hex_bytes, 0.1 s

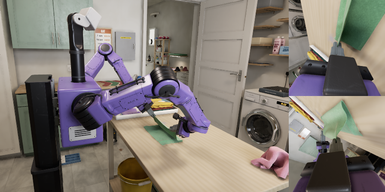R 164 433 998, -47 46 76, -27 74 -61, 2. L 66 434 1221, 57 78 25, -72 62 -30, 2. Base. Camera 1357, 1 24 97, 100 -2 0

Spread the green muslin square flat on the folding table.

7DE84D8317B084C758FF080085D80D87180780CFFF800800800
